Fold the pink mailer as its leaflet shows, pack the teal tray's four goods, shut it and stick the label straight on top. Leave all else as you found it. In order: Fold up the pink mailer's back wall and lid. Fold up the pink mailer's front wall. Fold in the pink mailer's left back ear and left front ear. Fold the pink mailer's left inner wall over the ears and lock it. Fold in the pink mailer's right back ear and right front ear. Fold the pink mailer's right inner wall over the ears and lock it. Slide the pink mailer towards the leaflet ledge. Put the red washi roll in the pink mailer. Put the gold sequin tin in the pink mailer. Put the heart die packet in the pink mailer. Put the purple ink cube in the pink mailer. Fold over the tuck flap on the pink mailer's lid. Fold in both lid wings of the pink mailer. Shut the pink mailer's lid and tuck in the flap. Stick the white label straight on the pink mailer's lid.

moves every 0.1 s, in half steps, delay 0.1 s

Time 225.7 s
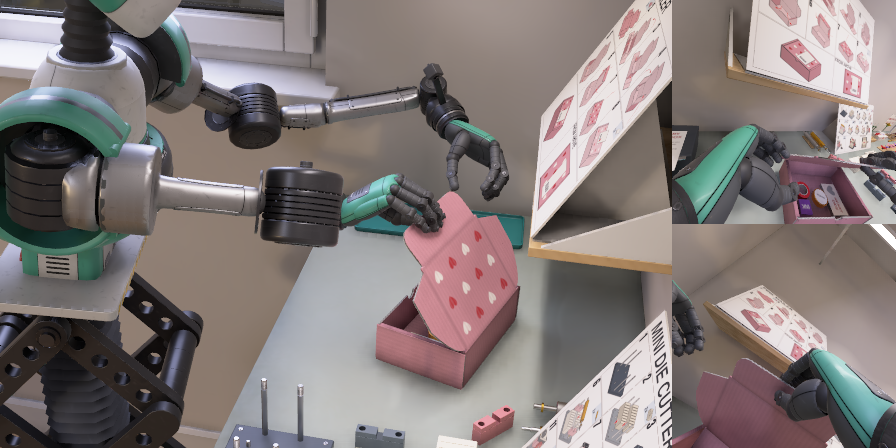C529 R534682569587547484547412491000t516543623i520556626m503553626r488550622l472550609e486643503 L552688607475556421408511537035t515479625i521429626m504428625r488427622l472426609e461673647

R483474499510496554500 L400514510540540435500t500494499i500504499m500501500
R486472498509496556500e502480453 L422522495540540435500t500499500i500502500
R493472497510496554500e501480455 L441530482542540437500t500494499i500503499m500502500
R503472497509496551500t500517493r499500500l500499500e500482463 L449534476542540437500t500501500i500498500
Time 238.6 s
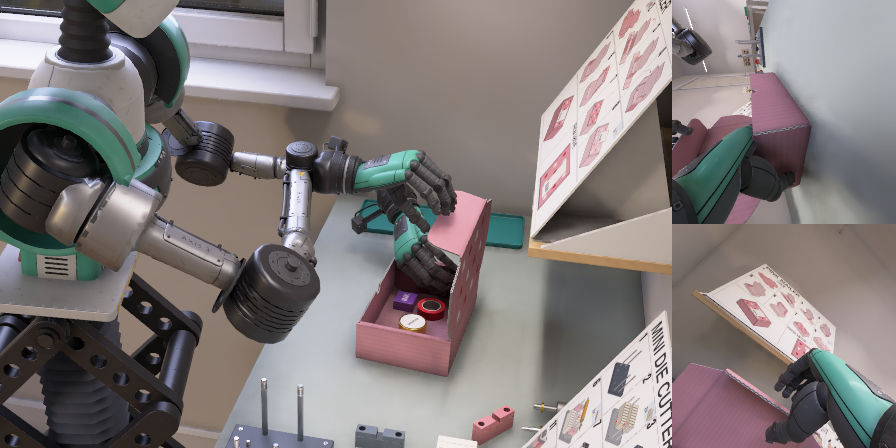C529 R538674567576562481560421485041t509499624i521555626m504554627r487552622l473550609e477668495 L544727591572561467539504592004t515464624i521445625m504445625r488444621l473446609e440690644

R475500498t506500500i500511500m500513499r500514500l498511501 L499510502498500495500t502481493i499510496m500506497l501502499
R452498491502498501500t506506500i500517499m500518498r500521500l499525500 L497506503498498495500t501493498i500504499m500502499r500501500l500501500
R446500464513496505500t504511500i500514500r500517500 L497504503t500501500i500499500m500499500r500499500l500499500
R460502435524492510500t501513500e479516415 Lt500501500i500499500r500498500
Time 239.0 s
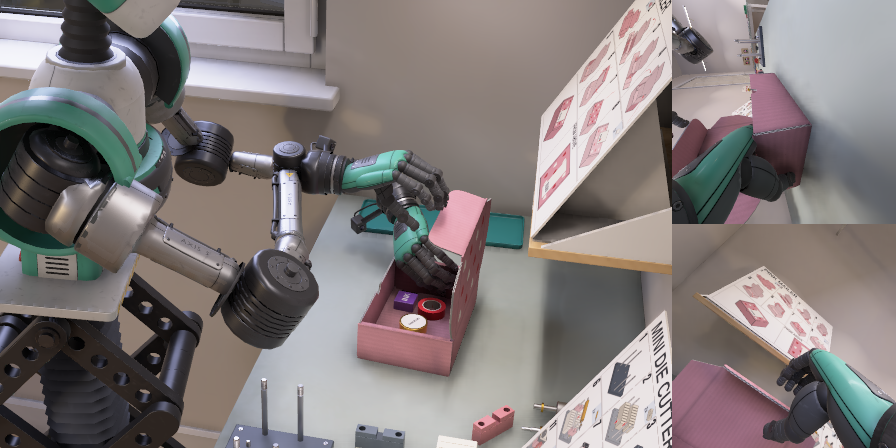C529 R530674565576563484561423484050t515505624i521570625m504570625r487571622l472571610e476670491 L543726591573560468538504593006t516465624i522444626m504444625r488443621l472446610e439690644

R468504417531490513500t500513500i500502500e471512393 Lt500501500i500498500m500498500r500497500l500498500
R471506414534488512500t500512500e460510388 Lt500501500i500498500m500497500r500497500l501497500
R473508419536488513500i500498499m500499500e449508388 Lt500505500i500494500m500494500r500494500l500493500
R480510424537488515500t500503500i500501500m501500500e439500388 L497502501t500511500i500489500m500489500r500490500l500489500
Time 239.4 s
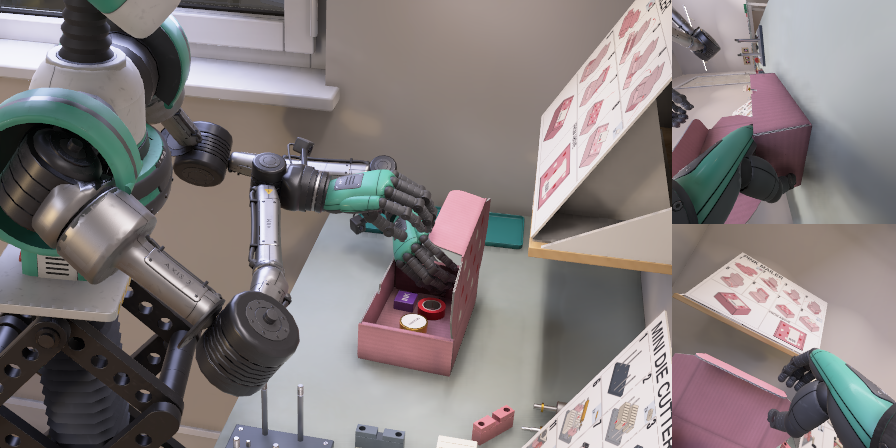C529 R524675549570571506569433472037t515520624i521571625m504572625r487573622l472575609e468673469 L543726591573560468538504593013t515468624i521441626m504440625r488439621l472441609e438690644

R492514432542486518500t500502500i500501500e432490389 L490484502i500489500m500490500r500490500l499487500
R501520435547484518500t500501500m500501500e425480390 L482458507498498499500t500505500l501491500
R505524437549484518500e419468394 L477430514500492511500l501494500
R505522437549482518500 L474416521502484527500
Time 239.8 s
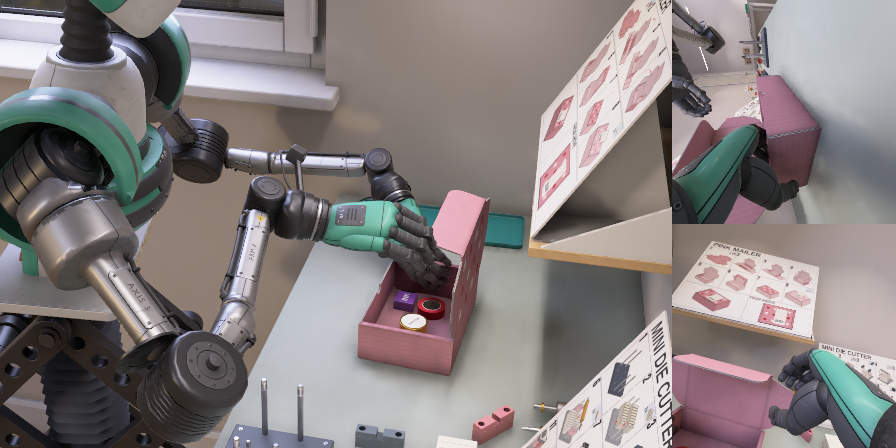C529 R523679539561573532579450463036t515521624i521572625m504572625r487573622l472575609e457671452 L541721593573560468537505593032t515477624i521430626m504430625r488429621l472429609e437690646

R507522438549482518500 L478414526499476543500
R507524438549482518500 L486424529495470554500
R510524439548484520500 L505440530483468560500
R517524444548482520500 L517458527472466562500
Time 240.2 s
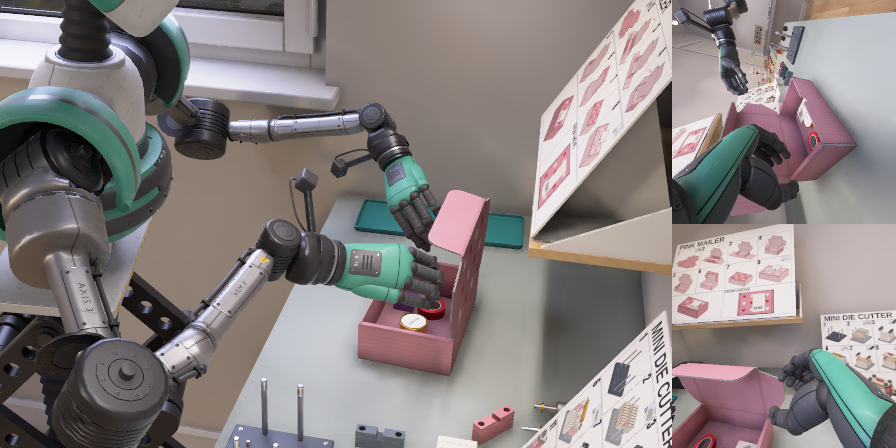C529 R524683527546564562588474460036t515521624i521572625m504573625r487573622l472575609e440660435 L537706598556580479517514597032t515477624i521430626m504430625r488429621l473427610e437683654

R542518461549482518500 L524470525467466564500
R562508476545484517500 L526474526467464564500
R551500491530490511500 L527474529467464564500
L525476528466464561500
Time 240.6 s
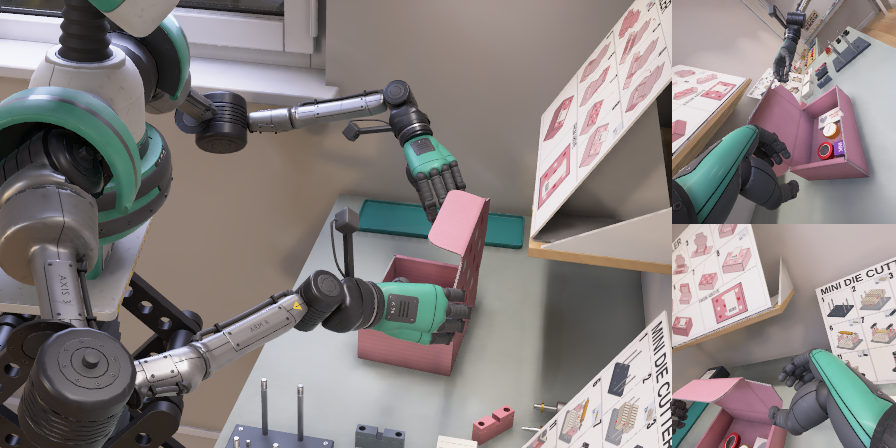C529 R533685521530544584594499467036t515521624i521572625m504573625r487573622l472575609e435654430 L541699604519592467478537590032t515477624i521430626m504430625r488429621l473427610e448678653

L523474527466466561500
L523474529467466562500
L526476526467466564500
L532478522467464564500
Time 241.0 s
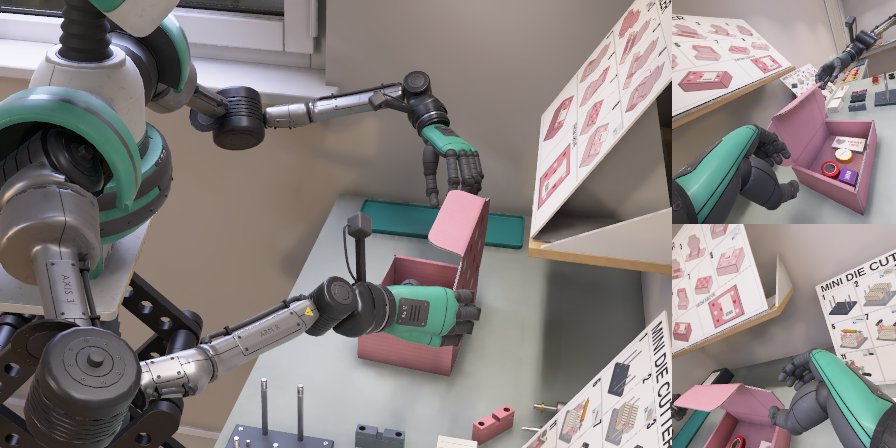C529 R533685521530544585594500467036t515521624i521572625m504573625r487573622l472575609e435654430 L544695608493586450446539574032t515477624i521430626m504430625r488429621l473427610e454676651

R502500501 L540480514467464562500
L544478508467466562500
L548480505467466562500
L549480501470466561500
